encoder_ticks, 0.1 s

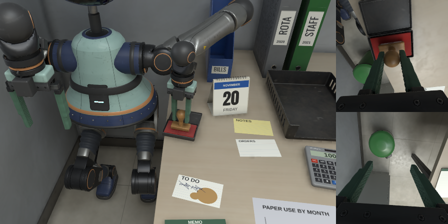R joints 134 -15 -135 27 -23 108 -145, 483 6 228, 0 0 -100, 0 100 0, 80. L joints 16 124 4 139 128 -79 26, 245 302 62, 0 0 -100, 26 97 0, 29. Torso joints 90. Camera 937 313 636, -78 -6 -62, -8 100 0
3574,1872,511,2356,1784,3274,399,80,2233,3460,2088,3627,3503,1143,2344,29,90

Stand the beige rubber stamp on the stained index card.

3574,1872,511,2356,1784,3274,399,80,2221,3465,2101,3609,3510,1139,2341,0,90
